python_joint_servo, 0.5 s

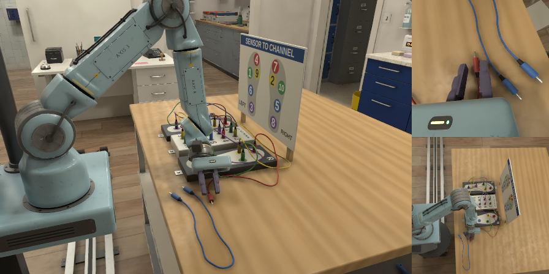R joints -14 46 -7 129 -83 58 -23, 417 -97 25, -12 -79 -61, -99 14 0, 23. Torso joints 516. Base. Camera 204 -741 480, 29 87 -41, 95 -32 0
arm.servo_j([-0.242, 0.807, -0.123, 2.257, -1.448, 1.009, -0.410])
arm.gripper.move(0.023)
torso.move(0.516)
base.move(0.000, 0.000, 0.000)

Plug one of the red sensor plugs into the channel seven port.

arm.servo_j([-0.247, 0.856, -0.132, 2.246, -1.470, 1.005, -0.366])
